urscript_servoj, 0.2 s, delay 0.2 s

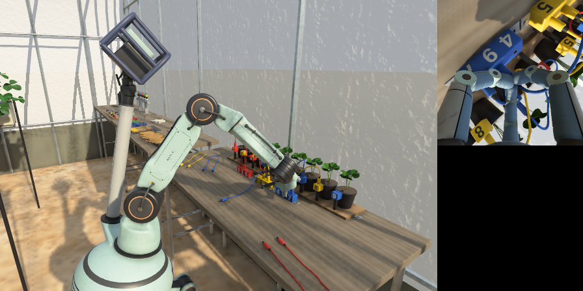R joints 30 16 106 78 54 -120, 557 -100 57, 62 49 -62, 49 38 79, 0, tips 0 -3 130, 9 6 134, -9 7 134. Torso joints 68. Base. Camera -232 -827 561, 50 81 -30, 85 -52 -1
servoj([0.5161, 0.2774, 1.8526, 1.3551, 0.9460, -2.0975])
rq_move(255)
set_thumb([0.000, -0.003, 0.130])
set_index([0.009, 0.006, 0.134])
set_middle([-0.009, 0.007, 0.134])
set_torso([0.068])
set_base([0.000, 0.000, 0.0000])

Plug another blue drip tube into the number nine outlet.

servoj([0.5081, 0.2828, 1.8516, 1.3474, 0.9379, -2.0827])
rq_move(220)
set_thumb([0.000, 0.010, 0.118])
set_index([-0.020, -0.011, 0.104])
set_middle([0.019, -0.011, 0.105])
set_base([0.000, 0.000, 0.0001])
